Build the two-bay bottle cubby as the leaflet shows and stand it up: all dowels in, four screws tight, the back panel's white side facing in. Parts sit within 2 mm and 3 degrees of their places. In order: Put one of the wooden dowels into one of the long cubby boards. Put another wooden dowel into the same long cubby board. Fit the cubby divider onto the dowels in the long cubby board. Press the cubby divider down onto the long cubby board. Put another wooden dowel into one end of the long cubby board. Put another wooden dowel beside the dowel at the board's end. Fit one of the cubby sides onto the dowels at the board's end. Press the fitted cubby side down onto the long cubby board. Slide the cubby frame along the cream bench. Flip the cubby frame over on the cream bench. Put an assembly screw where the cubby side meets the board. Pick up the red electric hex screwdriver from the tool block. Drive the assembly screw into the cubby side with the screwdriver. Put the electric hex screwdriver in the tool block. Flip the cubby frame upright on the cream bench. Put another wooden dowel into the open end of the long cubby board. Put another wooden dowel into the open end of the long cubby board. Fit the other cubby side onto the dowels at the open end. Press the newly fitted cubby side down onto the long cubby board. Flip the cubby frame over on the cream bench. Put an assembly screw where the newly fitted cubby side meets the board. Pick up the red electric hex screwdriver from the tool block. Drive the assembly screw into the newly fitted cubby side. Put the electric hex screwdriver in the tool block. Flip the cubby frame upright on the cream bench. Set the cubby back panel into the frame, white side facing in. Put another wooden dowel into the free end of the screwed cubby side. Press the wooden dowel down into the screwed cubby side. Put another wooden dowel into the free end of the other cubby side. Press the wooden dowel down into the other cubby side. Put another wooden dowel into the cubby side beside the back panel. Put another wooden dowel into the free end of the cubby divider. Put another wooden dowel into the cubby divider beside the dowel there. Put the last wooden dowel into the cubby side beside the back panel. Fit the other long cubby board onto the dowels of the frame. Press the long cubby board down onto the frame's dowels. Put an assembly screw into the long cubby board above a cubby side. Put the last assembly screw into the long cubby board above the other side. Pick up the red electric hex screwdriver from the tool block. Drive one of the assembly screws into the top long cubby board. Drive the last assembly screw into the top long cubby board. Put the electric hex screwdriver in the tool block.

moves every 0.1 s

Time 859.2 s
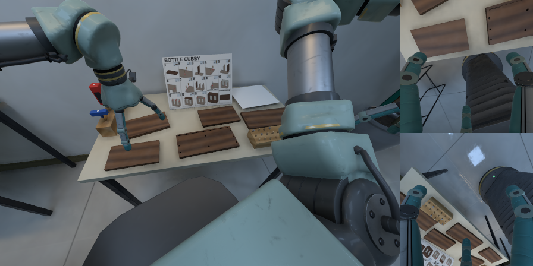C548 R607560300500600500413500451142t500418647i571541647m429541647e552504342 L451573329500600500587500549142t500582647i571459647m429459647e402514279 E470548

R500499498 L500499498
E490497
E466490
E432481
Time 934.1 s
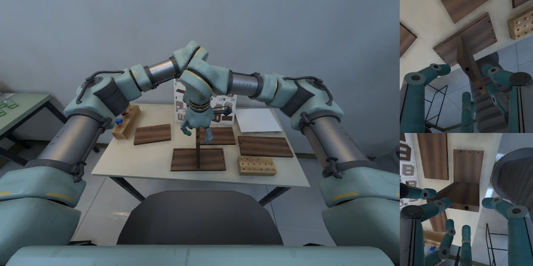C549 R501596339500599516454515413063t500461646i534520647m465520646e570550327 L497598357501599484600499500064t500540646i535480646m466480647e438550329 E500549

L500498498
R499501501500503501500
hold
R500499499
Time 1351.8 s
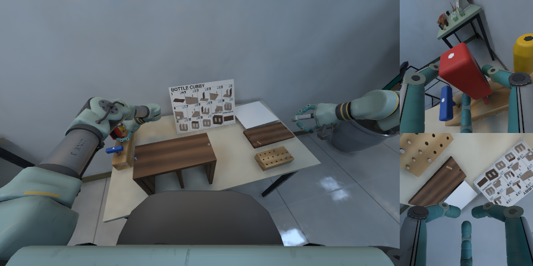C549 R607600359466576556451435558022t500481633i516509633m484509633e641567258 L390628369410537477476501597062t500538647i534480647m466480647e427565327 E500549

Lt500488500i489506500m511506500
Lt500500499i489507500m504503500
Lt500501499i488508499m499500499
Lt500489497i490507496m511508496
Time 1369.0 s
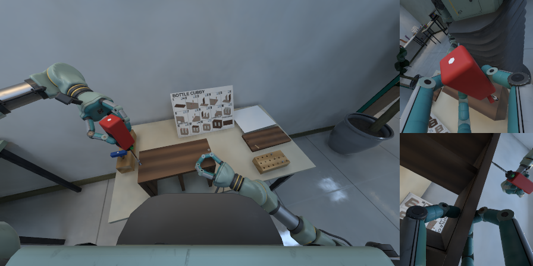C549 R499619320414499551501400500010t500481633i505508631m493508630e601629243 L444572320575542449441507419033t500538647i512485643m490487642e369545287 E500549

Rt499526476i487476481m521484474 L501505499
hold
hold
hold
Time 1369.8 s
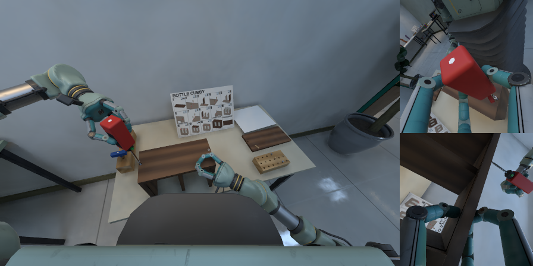C549 R499619320414499551501400500010t500481633i505508631m494508630e601629243 L444573321575542449442507419033t500538647i511486643m490487642e369546287 E500549

hold
L500502498
hold
hold
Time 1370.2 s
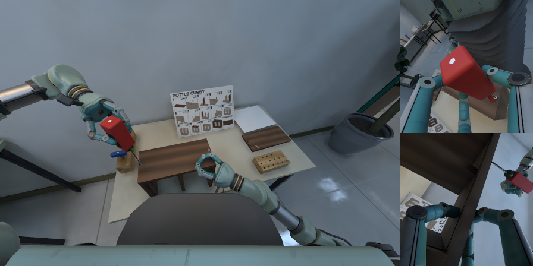C549 R499619320414499551501400500010t500481633i505508631m494508630e601629243 L444574321575542449442507419033t500538647i511486642m489487642e368546287 E500549

Rt499526475i488475483 L501502498
Li491531485
L501502498
hold
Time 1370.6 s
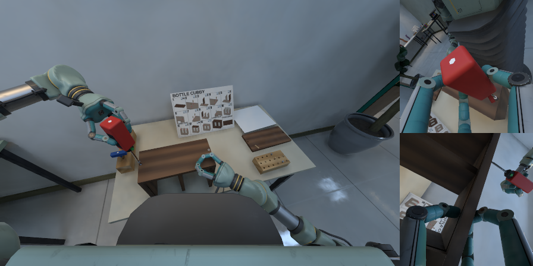C549 R499619320414499551501400500010t500481633i505508631m494508631e601629243 L444574320576542450442507419033t500538647i511486642m489487642e368546287 E500549

L501503498
hold
L501503499
L500504499501502501500
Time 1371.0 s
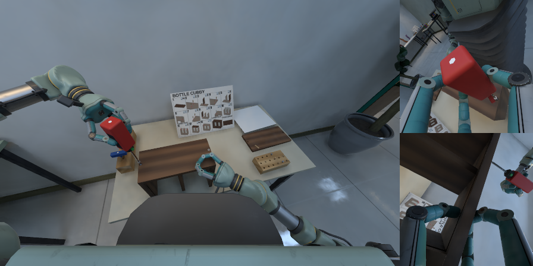C549 R499619320414499551501400500010t500481633i505508631m494508631e601629243 L444574320576542450442507419033t500538647i511486642m489487642e368546287 E500549

Rt499526474i489475484
hold
L500504498
L500505498
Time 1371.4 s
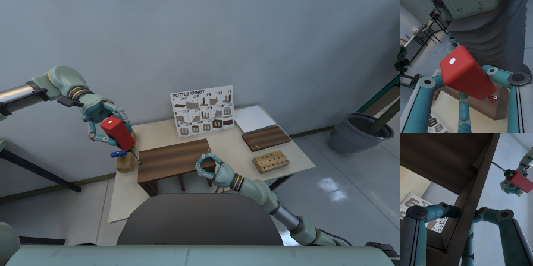C549 R499619320414499551501400500010t500481633i505508631m494508631e601629243 L444574321576542450442507419033t500538647i511486642m489487642e368546287 E500549

hold
L501505499
L501505499
L501506499
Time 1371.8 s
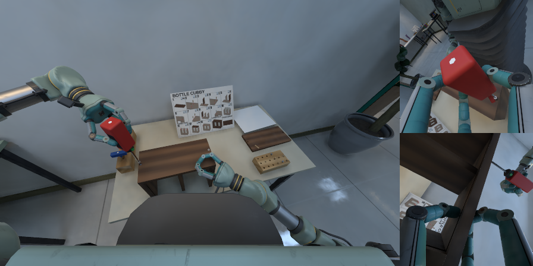C549 R499619320414499551501400500010t500481633i505508631m494508631e601629243 L444575321576542450442507419033t500538647i511486642m489487642e368546287 E500549

hold
L500506498
hold
L500506498
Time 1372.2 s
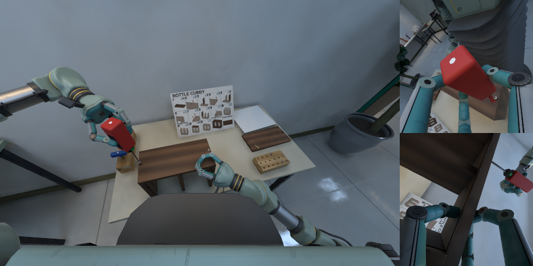C549 R499619320414499551501400500010t500481633i505508631m494508631e601629243 L444575321576542450442507419033t500539647i511486642m489487642e368546287 E500549

L500506499
hold
L500506499
hold
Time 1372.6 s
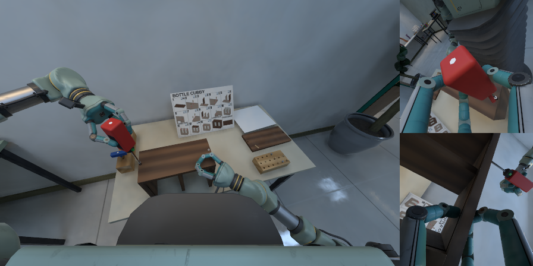C549 R499619320414499551501400500010t500481633i505508631m494508631e601629243 L444575321576542450443507418033t500539647i511486642m489488642e368547287 E500549

L501506498i492531487m505529488
L501506498
L500506498
L500506498
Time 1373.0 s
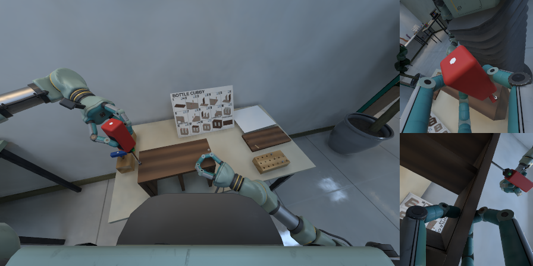C549 R499619320414499551501400500010t500481633i505508631m494508631e601629243 L444576321576542450443507418033t500539647i511486641m489488642e368547287 E500549

L500506498
L500507498
hold
hold
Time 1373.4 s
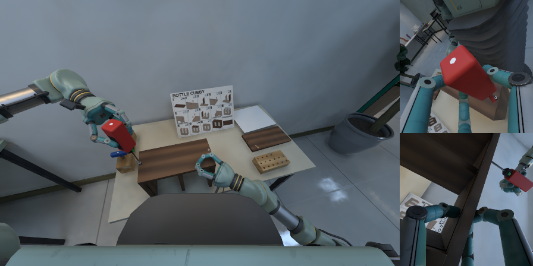C549 R499619320414499551501400500009t500481633i505508631m494508631e601629243 L444576321576541450443507418033t500539647i511486641m489488642e368547287 E500549

L500507498
hold
hold
L500507499i493530488m506529488
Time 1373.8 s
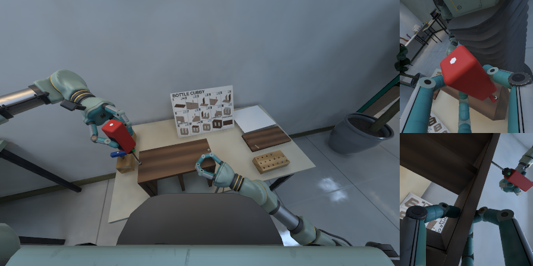C549 R499619320414499551501400500009t500481633i505508631m494508631e601629243 L444577321576541450443507418033t500539647i510486641m489488642e368547287 E500549

hold
hold
L500507498
hold
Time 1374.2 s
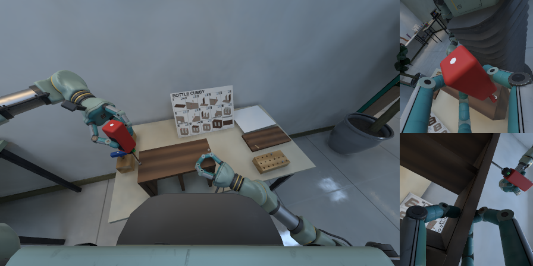C549 R499619320414499551501400500009t500481633i505508631m494508631e601629243 L444577321576541451443507418033t500539647i510486641m489488642e368547287 E500549

hold
L501507498
hold
L500507498i495530489m506529487
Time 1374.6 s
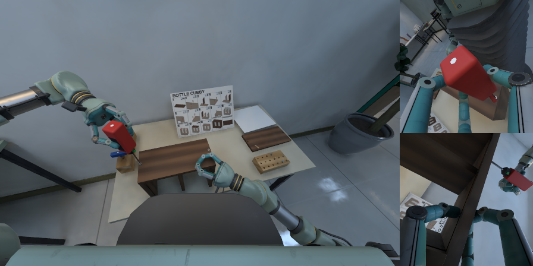C549 R499619320414499551501400500009t500481633i505508631m494508631e601629243 L444578321577541451443507418033t500539647i510486641m489487642e368548287 E500549

L500507498
hold
L500507498
hold
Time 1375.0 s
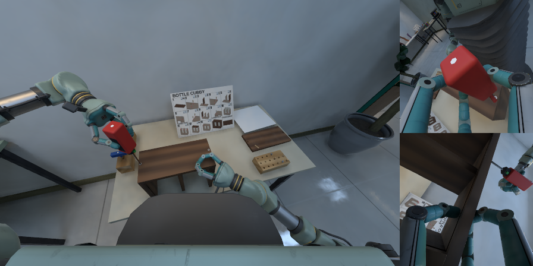C549 R499619320414499551501400500009t500481633i505508631m494508631e601629243 L444578321577541451444507418033t500539647i510486641m489487642e368548287 E500549

L500507498
hold
L500507498
hold
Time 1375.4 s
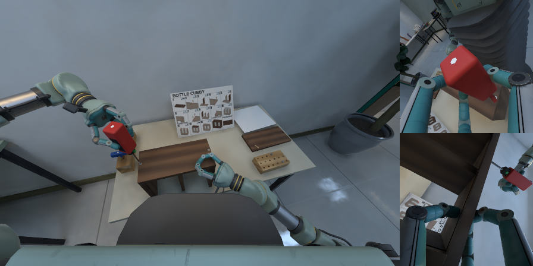C549 R499619320414499551501400500009t500481633i505507631m494508631e601629243 L444579321577541451444507418033t500539647i510486640m489487642e368548287 E500549

L500507498i496530490m507530486
hold
L501507498
L501508498
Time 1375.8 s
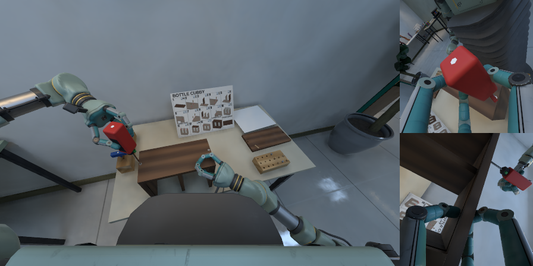C549 R499619320414499551501400500009t500481633i505507631m494508631e601629244 L444579321577541452444508417033t500539647i509486640m489487642e368548286 E500549

hold
Lt500453477i477522478m526521476
hold
hold
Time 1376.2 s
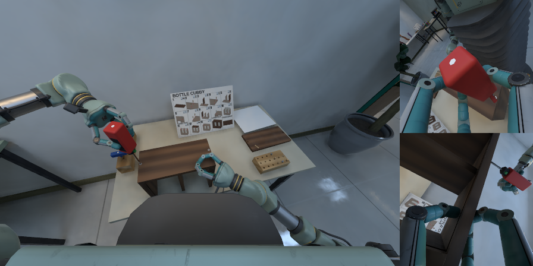C549 R499619320414499551501400500009t500481633i505507631m494508631e601629244 L444579321577541451444507417032t500537647i506484639m492484640e368548287 E500549

hold
hold
hold
hold
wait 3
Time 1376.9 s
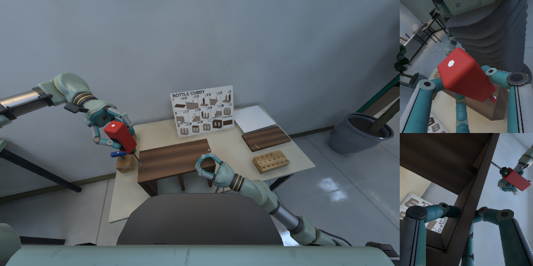C549 R499619320414499551501400500009t500481633i505507631m494508631e601629244 L444579321576542450443506418032t500536647i506483638m494483640e368548288 E500549

L501500499i481525481m521525479
L501491499
L501481498
L501471498
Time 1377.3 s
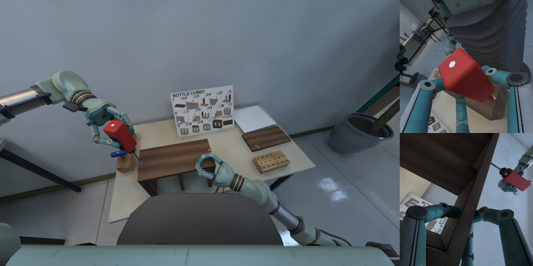C549 R499619320414499551501400500009t500481633i505508631m494508631e601629243 L444577321575543450442507419032t500535646i505482639m494482640e369547287 E500549

L502464497m521526477
L502468497
L502478497t500458478i481526479m521526477
Rt499522483i489481487m517487481 L502487498500501500500
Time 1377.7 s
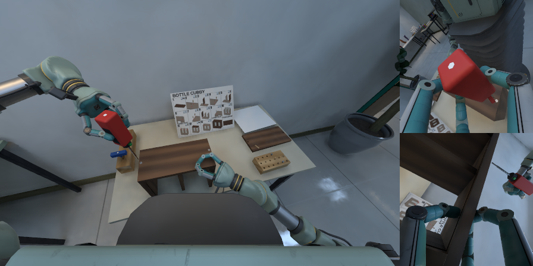C549 R499619320414499551501400500009t500481633i505508632m494508631e601629243 L444568320574543449441507420032t500535646i505482639m494482640e369544287 E500549

Rt500508495i496494497m507495495
Rt500499500i501500500m499500500
Rt500498500i502501500m498501500
Rt500497499i503501500m497502500
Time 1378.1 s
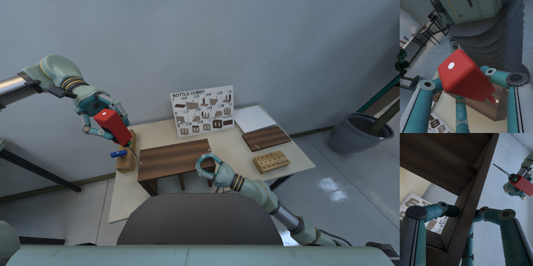C549 R499619320414500551500400500013t500478633i507509632m492509631e601629243 L444568320574542448440507420032t500535646i505482639m494482640e369544287 E500549

Rt500496499i503502500m496502500
Rt500490499i515506500m486506500
Rt500487503i523509503m480508504
Rt500489505i520508505m481508506 L501498498
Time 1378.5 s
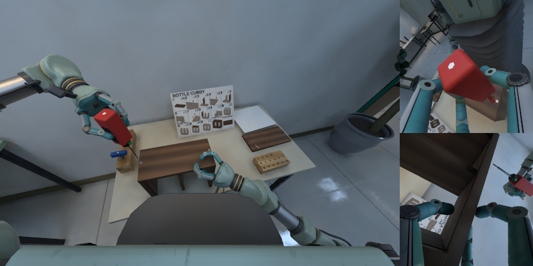C549 R499619320414500551500400500042t500467634i523515634m478515634e601629243 L444568320574542448440507420032t500535646i505482639m494482640e369544287 E500549

Rt500495503m488505505
hold
hold
Rm499500500
hold
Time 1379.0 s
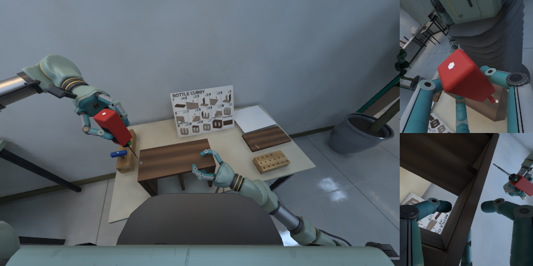C549 R499619320414500551500400500055t500465636i530518637m469518637e601629243 L444568320574542448440507420032t500535646i505482639m494482640e369544287 E500549

Rt500499501
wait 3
Re493505495
Re486508489
Re480512484
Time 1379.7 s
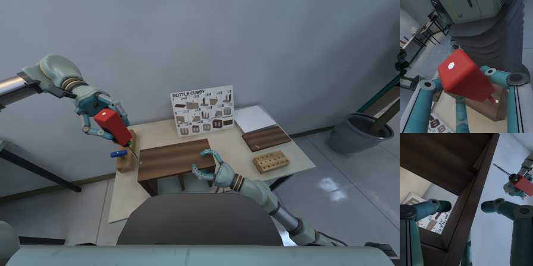C549 R499619320414500551500400500056t500464637i530518637m469518637e600630241 L444568320574542448440507420032t500535646i505482639m494482640e369544287 E500549

R502498493e482510479 L500497500502502501500
R505499480 L499496501506506503500
R511498470 L497495503511511504500
R518497466500501500500 L496494505514515505500
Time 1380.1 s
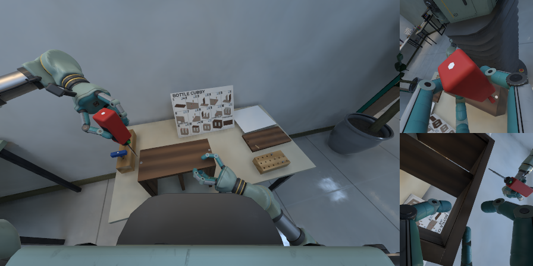C549 R501619314414500551500400500056t500464637i530518637m469518637e597632233 L443567321570548446435511425032t500535646i505482639m494482640e370542289 E500549

R526494472500502499500 L494495507515517505500
R533492483499502498500e529481481 L492497509514518506500
R538491495498502497500e535477493 L489499511514519506500
R543490503498502497500e542471501 L487501512514519506500
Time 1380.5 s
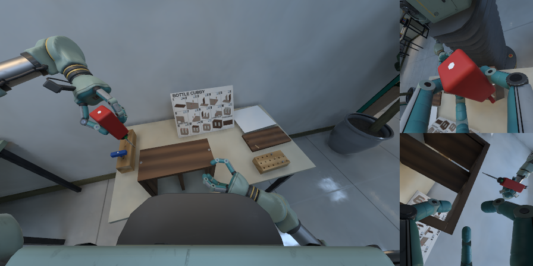C549 R510617309415503553498400501056t500464637i530518637m469518637e604626226 L439567324556560443421518442032t500535646i505482639m494482640e374538294 E500549

R547489508499503498500e546465505 L486502513513520506500
R550489509499503498500 L486503513513521506500
R549489510499503498500 L485504514512522506500
R547489510499502498500 L484505514512522505500
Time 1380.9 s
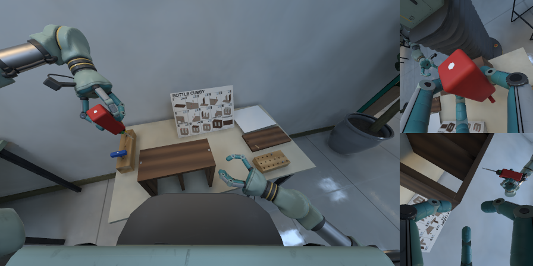C549 R525614312417506555495400503056t500464637i530518637m469518637e619614226 L434569328539571441409520464032t500535646i505482639m494482640e380532299 E500549

R547489511499502498500 L483505515511522505500
R550489512499502498500 L483506515510522505500
R552488513499503498500 L482507515509522506500
R550488512499503498500 L481508515508523506500
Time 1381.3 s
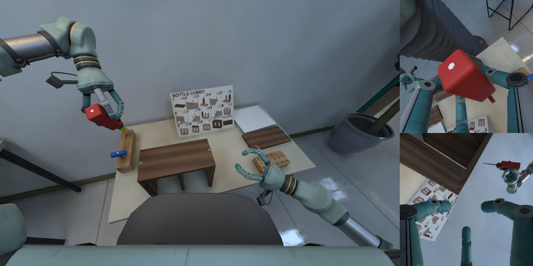C549 R541612316418509557492400505056t500464637i530518637m469518637e627605224 L428572334521579442402518488032t500535646i505482639m494482640e386525303 E500549

R548489512499502498500 L481508516508523506500
R549489513499502498500 L481509517507524506500
R550489515499503497500e507488496 L481509516506524506500t500459479i481527478m521526476
R550488516499503497500 L481510516505524506500
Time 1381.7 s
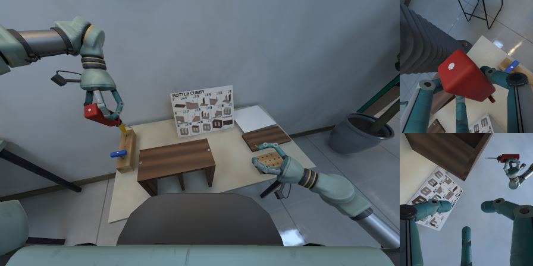C549 R556609321420512558490401507056t500464637i530518637m469518637e629600221 L421576339502584445402512515032t500535646i505482639m494483640e392520306 E500549

R549488516498503497500 L480511516505524506500
R547489515 L480512516504524507500
R546489516498503498500 L479513517503524507500
R547488518499503497500 L480513516502524507500
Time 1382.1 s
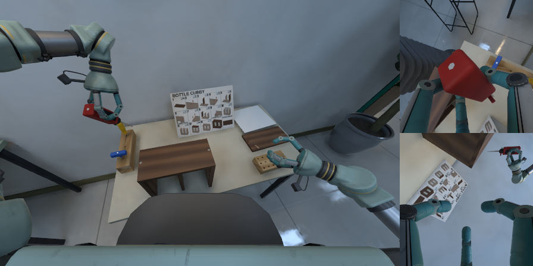C549 R571606326422516560487401509056t500464637i530518637m469518637e632596221 L414580345482585450408504540032t500535646i505482639m494483640e397518309 E500549

R547488519499503497500 L480513516502524507500
R545488519499503497500 L481513515501523507500
R542489518498503497500 L481514515500523507500
R540488519498503497500 L480516516499524508500
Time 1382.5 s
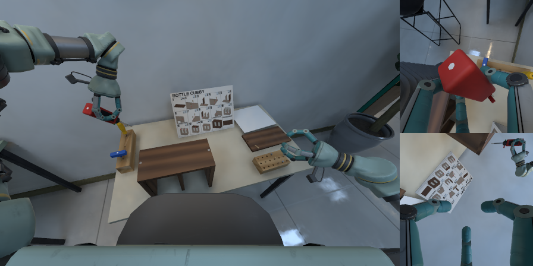C549 R585603332424519562484402511056t500464637i530518637m469518637e635591224 L408585351464583458421498562032t500535646i505482639m494483640e401518312 E500549

R540488521498503496500e509485520 L480517516498524508500
R540488523498503496500 L480517516498524509500e508513510
R539489525498504496500 L481517515497523509500e506516509
R536490526498504495500 L481518514497522509500
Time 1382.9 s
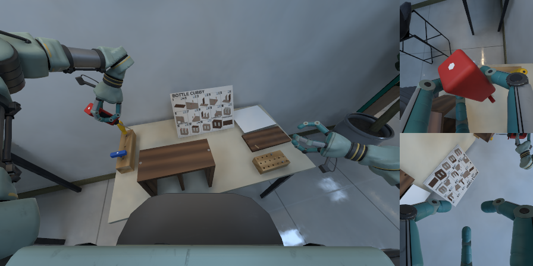C549 R598600340427524564481403514056t500464637i530518637m469518637e638586230 L401591356447578467440493580032t500535646i505482639m494483640e404522315 E500549

R532491527498505495500 L481519514496522509500
R527492528497505495500 L481520513495522510500
R522495530497505495500 L482521513494522511500
R516498532496505494500 L483523513494522511500
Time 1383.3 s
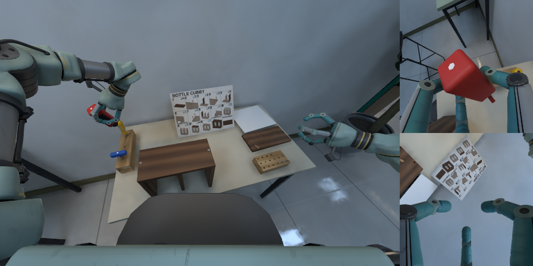C549 R607598349432529567477404518056t500464637i530518637m469518637e641580238 L395598361432569477461493592032t500535646i505482639m494483640e406526317 E500549

R508504532497506493500 L484524512493521511500
R500511529497506493500 L485525511493520511500
R494518522497506494500 L486526509492520512500
R492524515497505495500 L488528508492519512500
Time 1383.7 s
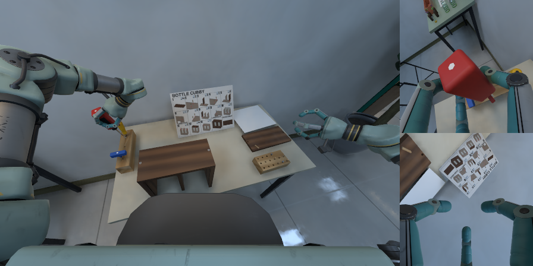C549 R608603358438536569472407523056t500464637i530518637m469518637e641579246 L390606365420559488483497599032t500535646i505482639m494483640e409531320 E500549

R493523509498504496500 L490529506492518513500
R495516504 L492530505492517512500
L494526503493514510500
hold
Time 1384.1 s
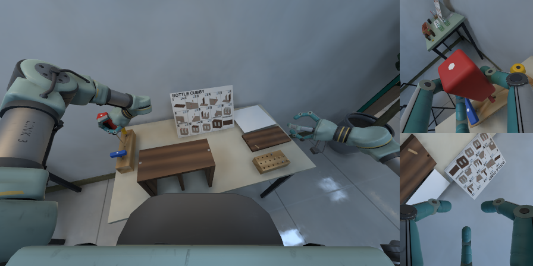C549 R607608360441539570470408525056t500464637i530518637m469518637e640581248 L388615368412547498500505600032t500535646i505482639m494483640e413538323 E500549

L498507499498505503500
hold
hold
hold
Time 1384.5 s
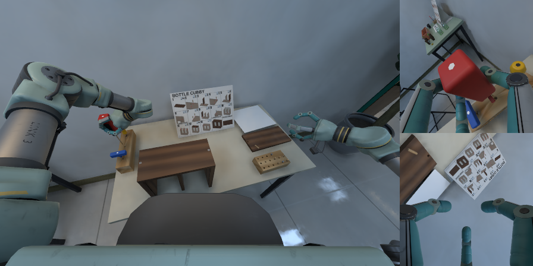C549 R607608360441539570470408525056t500464637i530518637m469518637e640581248 L388616368411546500503506600032t500535646i505482639m494483640e413540323 E500549

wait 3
R497499498 L498499499
L497499499
hold
R498498498
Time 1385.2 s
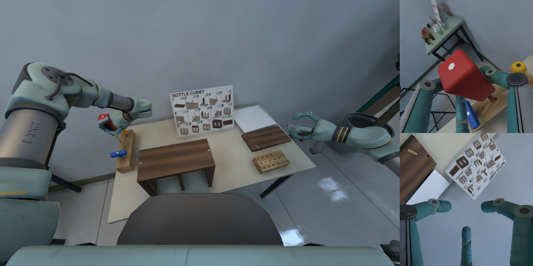C549 R606608360441539570470408525056t500464637i530518637m469518637e640581248 L387616368411546500503506600032t500535646i505482639m494483640e413540323 E500549

hold
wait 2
L501504499501499499500
L501510499501498498500
L502515499
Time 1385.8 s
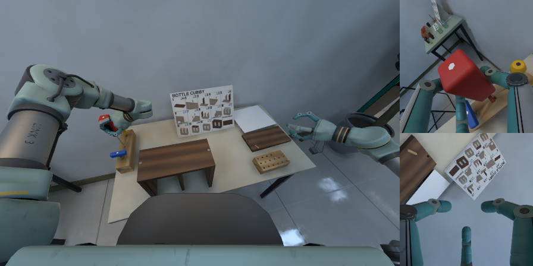C549 R606608360441539570470408525056t500464637i530518637m469518637e640581248 L387618368412547499502506600032t500535646i505482639m494483640e413541323 E500549

L501516499
L500517499t500459480i480527477
L500517499
L500522498
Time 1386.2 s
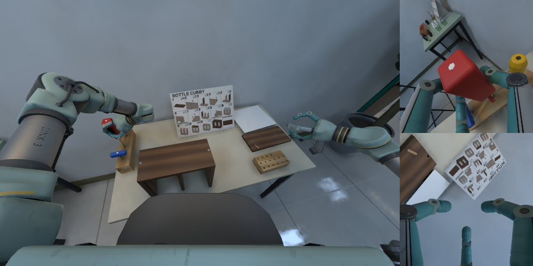C549 R606608360441539570470408525056t500464637i530518637m469518637e640581248 L388624368412547499502506600032t500535646i505482639m494483640e414546324 E500549

L500526498
L499529498
L499529499
L499525499
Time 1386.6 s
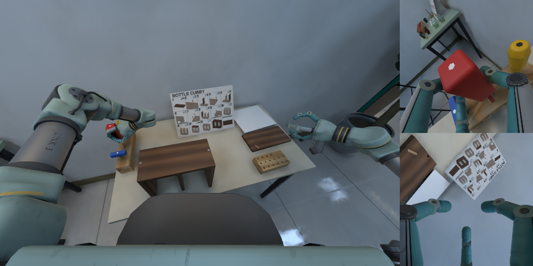C549 R606608360441539570470408525056t500464637i530518637m469518637e640581248 L388633368412547499501506600032t500535646i505482639m494483640e416554325 E500549

L499519499
hold
hold
hold
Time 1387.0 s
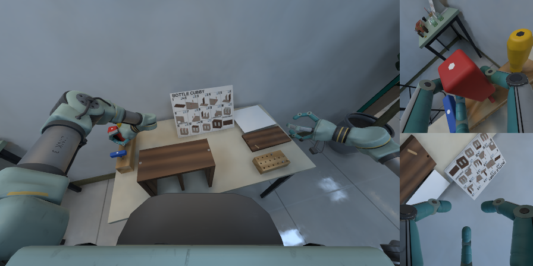C549 R606608360441539570470408525056t500464637i530518637m469518637e640581248 L388637368412547499502506600032t500535646i505482639m494483640e417558325 E500549

hold
L499499498t500468487i481520482m520518482
Lt500488497i494508495m507508495
Lt500501500i501500500m499500500
Lt500502500i502499500m498499500
Lt500503500i503499501m498498500
